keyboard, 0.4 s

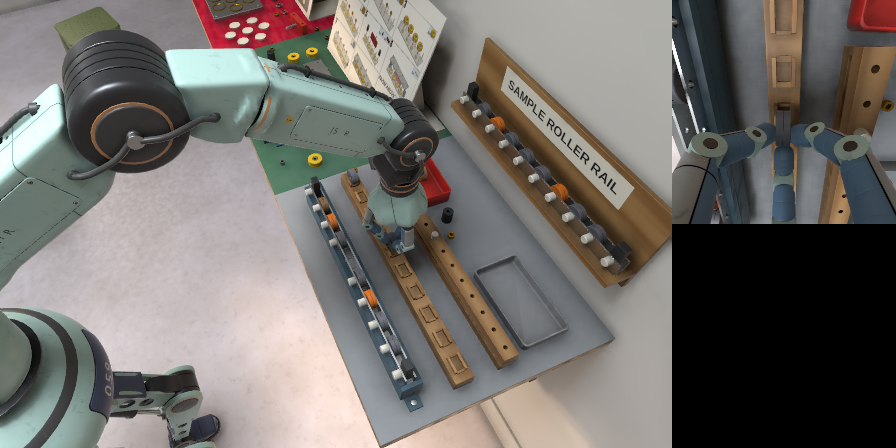R 69 699 465, 0 100 0, 99 0 -15, 11, tips 0 -15 146, 11 7 147, -11 6 145. Base. Camera 778, -4 81 58, 100 5 0

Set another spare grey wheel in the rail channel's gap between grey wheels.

> r19 x11 thumb 0 1 -1 index 0 -2 -1
